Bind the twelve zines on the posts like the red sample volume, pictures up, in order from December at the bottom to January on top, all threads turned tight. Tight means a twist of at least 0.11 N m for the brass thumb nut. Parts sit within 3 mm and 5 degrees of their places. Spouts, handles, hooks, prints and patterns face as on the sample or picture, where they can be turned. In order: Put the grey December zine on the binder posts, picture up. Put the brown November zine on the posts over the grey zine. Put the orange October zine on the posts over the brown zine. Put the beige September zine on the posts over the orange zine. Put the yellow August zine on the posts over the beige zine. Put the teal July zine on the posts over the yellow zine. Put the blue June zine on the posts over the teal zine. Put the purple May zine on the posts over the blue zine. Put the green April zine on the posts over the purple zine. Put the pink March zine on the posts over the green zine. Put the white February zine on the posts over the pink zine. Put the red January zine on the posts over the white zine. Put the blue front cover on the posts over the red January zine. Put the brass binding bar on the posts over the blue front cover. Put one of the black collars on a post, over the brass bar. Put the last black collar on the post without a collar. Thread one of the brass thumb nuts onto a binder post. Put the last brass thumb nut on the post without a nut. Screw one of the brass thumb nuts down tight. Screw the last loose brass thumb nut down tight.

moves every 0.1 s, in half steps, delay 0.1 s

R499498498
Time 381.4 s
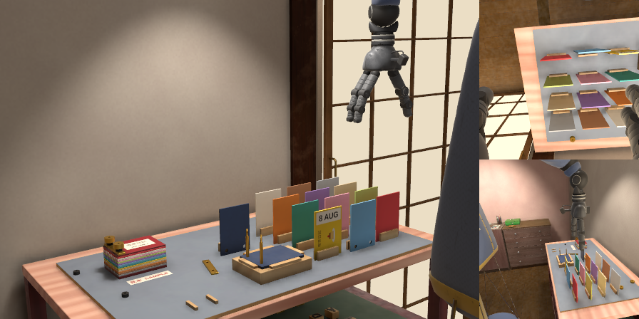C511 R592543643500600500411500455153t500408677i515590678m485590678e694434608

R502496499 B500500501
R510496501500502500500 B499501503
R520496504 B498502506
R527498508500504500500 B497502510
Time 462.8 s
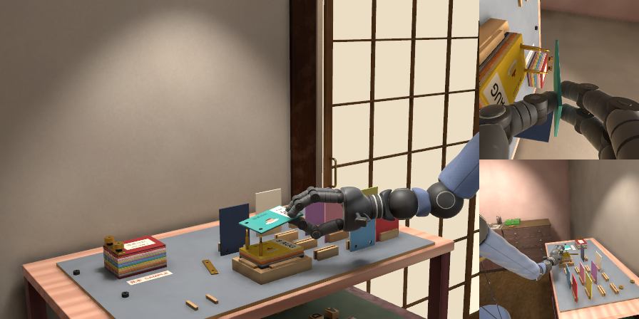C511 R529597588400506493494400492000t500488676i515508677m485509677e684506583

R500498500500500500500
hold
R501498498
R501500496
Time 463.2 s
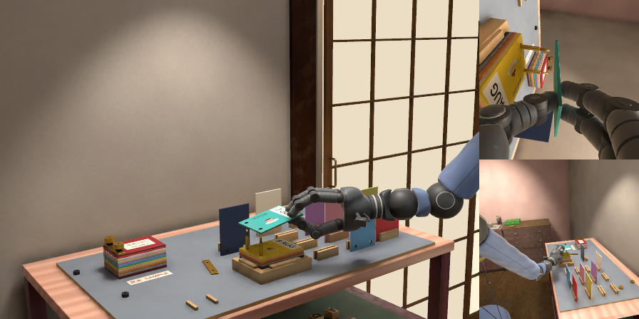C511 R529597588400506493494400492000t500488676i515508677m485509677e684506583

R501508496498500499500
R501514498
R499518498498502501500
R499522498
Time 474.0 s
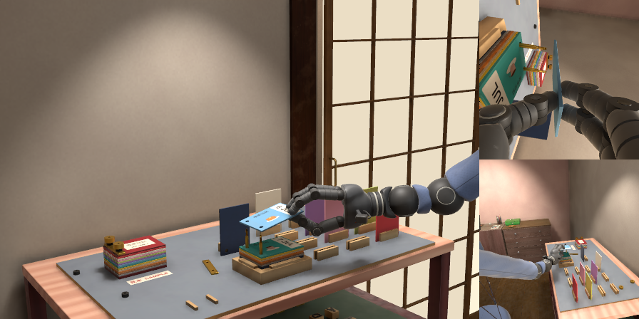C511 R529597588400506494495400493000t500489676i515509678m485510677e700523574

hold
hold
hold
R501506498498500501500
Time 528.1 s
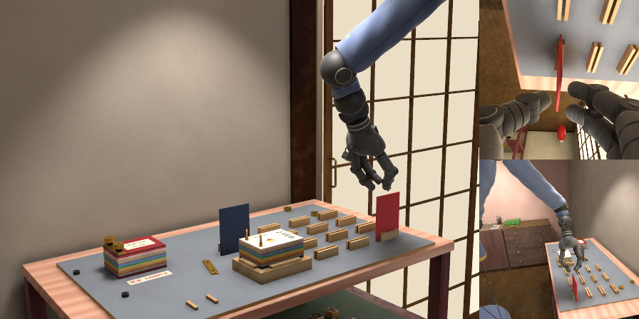C511 R590590633540587529443499582018t500479677i515519678m485519678e630441574

hold
hold
R501496498
hold
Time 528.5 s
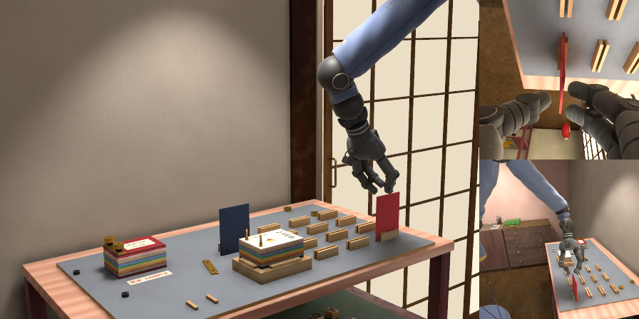C511 R591591633541587529443499582018t500479677i515519678m485519678e629442575

hold
R500498500
hold
hold
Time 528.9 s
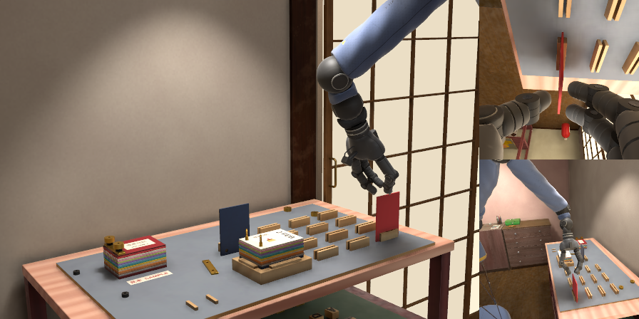C511 R591591634541587529443500582018t500479677i515519678m485519678e629442575

hold
R502508501
R503520503
R504534501
R502538501t500505500i500496500m500496500
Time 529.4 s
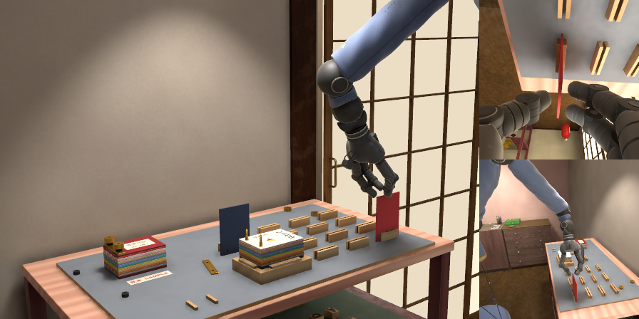C511 R591595634541587529443500582018t500479677i515519678m485519678e628445577

R502532499i500495500m500495500e484528520
R502524499t500506500i500495500m500495500e485522516
R503510497t500506500i500495500m500495500e492518512
R501502496500500500500t500505500i500495500m500495500
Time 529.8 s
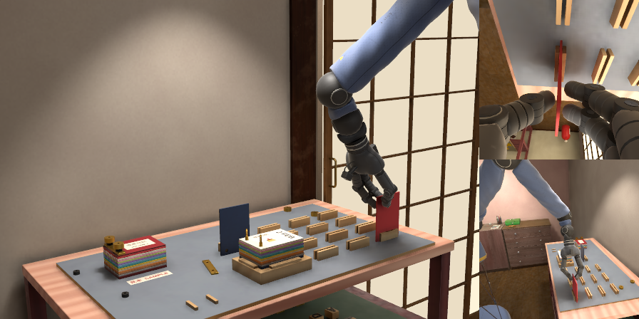C511 R591601634541587529443500582007t500485677i515514678m485514678e626448580

Rt500505500i500495500m500495500
Rt500502500i500495500m500495500
Rt500505498i500497499m500497499
R502494499t500513494i500491496m500491496
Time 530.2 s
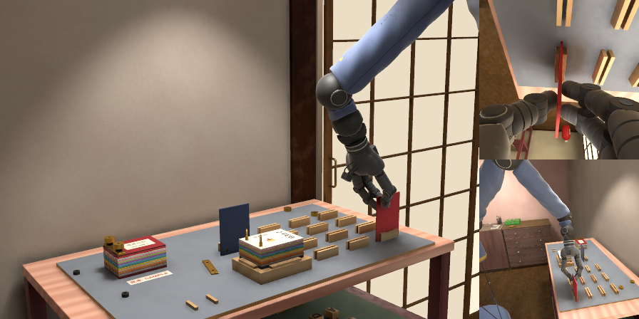C511 R591601634541587529443500582001t500488677i515511679m485511679e626449580

R502480499t500521488i500485492m500485492
R501460498t500523488i500483492m500483492
R501436496501496504500t500523488i500483492m500483492
R504418495502492509500
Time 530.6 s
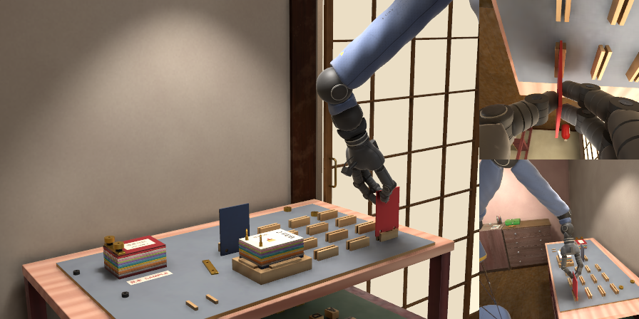C511 R591595634540587529442499582000t500490676i515510678m485510678e629444576

R506406495504488516500
R504406495504484522500e591448433
R502410494505480526500
R497418491505478526500
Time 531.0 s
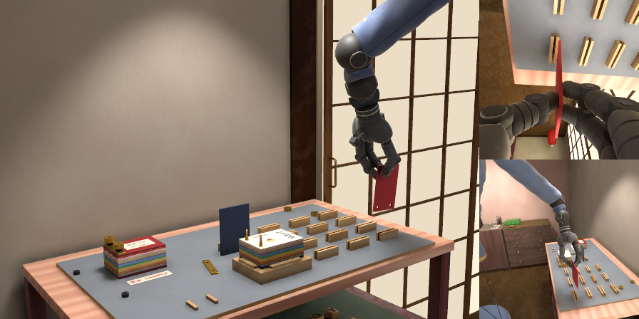C511 R591576634523591535434488574000t500490676i515510678m485510678e648432561

R488434486506478529500
R477454481505478531500
R471476472505478531500
R464498466505476531500
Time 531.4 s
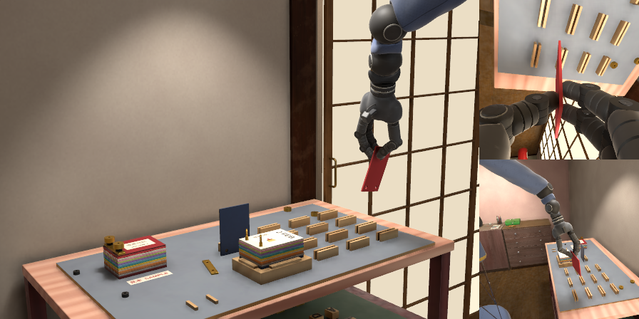C511 R586566630498591541428471562000t500490676i515510678m485510678e671433550

R459510463505476531500
R457514462505476531500
R455514462505476531500
R456514460505476531500e580572497
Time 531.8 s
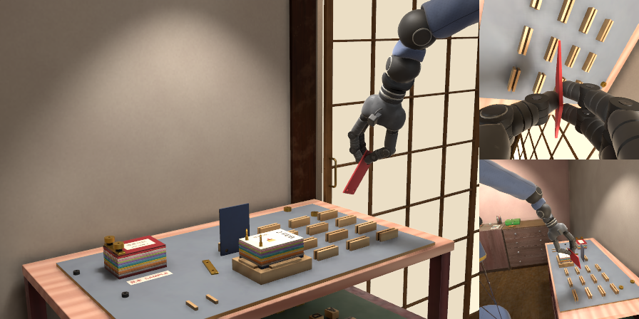C511 R577569623472586542426452548000t500490676i515510678m485510678e690444547

R455514462505476531500e578576498
R455516462505476531500e575586501
R455518463505476531500e569592506
R456516464505476531500
